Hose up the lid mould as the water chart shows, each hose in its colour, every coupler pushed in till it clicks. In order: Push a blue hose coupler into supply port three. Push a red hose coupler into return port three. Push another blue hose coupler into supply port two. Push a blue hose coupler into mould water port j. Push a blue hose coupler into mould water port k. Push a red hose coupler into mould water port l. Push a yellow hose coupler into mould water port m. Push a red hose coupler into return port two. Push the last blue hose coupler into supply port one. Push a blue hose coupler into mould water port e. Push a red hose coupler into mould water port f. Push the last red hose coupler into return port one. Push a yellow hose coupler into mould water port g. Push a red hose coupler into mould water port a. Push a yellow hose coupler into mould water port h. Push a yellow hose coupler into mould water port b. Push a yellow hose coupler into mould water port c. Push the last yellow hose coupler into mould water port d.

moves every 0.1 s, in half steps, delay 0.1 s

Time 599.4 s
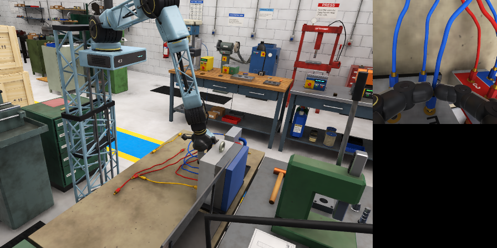C523 R540661508529593521537469587000t500485659i530606672m500509661r470594677e479489504

R517494489
R519494490
R521494490
R516496493
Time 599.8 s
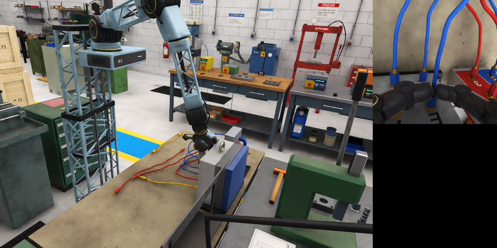C523 R542660507529593521537469587001t500485659i530606672m500509661r470594677e480489505

R516494491
hold
hold
hold
R507496497e493498494
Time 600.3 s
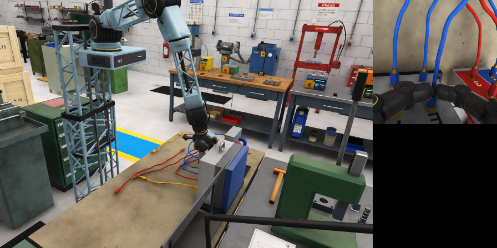C523 R542660507529593521538469587001t500485659i530606672m500509661r470594677e481489506

R500498502i500503498r500501500e485498486
R497498503t500507495i500505496m500491493r500508496
Rt500498498i500509493m500502497r500518490
Rt500492500i500517487m500510499r500528482
